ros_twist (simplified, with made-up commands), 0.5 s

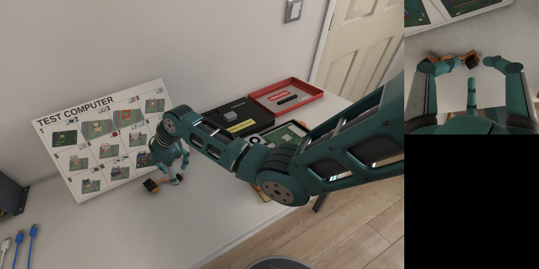R 191 479 44, 0 0 -100, 7 -100 0, 51, tips 0 -34 152, 29 17 153, -29 17 153. Base. Camera -113 183 559, 65 36 -67, 37 -92 -13

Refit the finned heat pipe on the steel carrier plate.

twist: {linear: {x: 0.000, y: -0.001, z: -0.045}, angular: {x: 0.01, y: -0.01, z: 0.00}}
gripper: {position: 0.019}
thumb: {thumb_x: 0.000, thumb_y: 0.030, thumb_z: -0.001}
index: {index_x: -0.027, index_y: -0.017, index_z: -0.002}
middle: {middle_x: 0.028, middle_y: -0.015, middle_z: -0.002}
cmd_vel: {linear: {x: 0.000, y: 0.000}, angular: {z: 0.000}}
